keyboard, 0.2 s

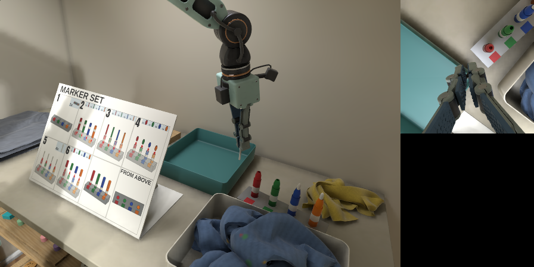R 130 307 596, 22 97 10, 39 0 -92, 6. Base. Camera 494, 3 44 90, 100 -6 0

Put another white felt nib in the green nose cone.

> d37 r1 s27 q2
